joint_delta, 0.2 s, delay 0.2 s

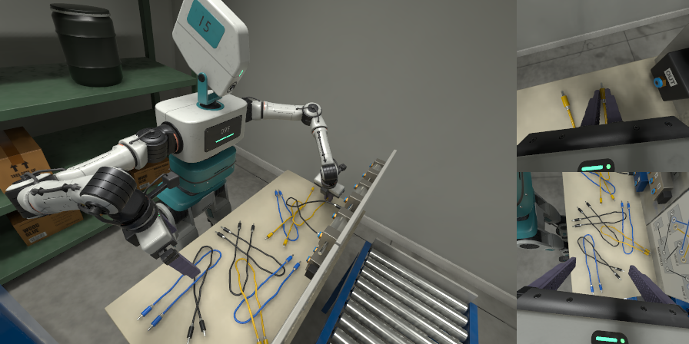R joints 80 87 -51 101 116 -104 -50, 374 -400 249, 12 38 -92, 96 -30 0, 128. L joints 100 34 -123 84 77 -84 134, 538 355 17, 7 51 -86, 99 -14 0, 13. Torso joints 370. Base. Camera 672 -615 764, -40 70 -59, 81 58 14

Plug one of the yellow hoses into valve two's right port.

L531512515516514468485487 B500500500
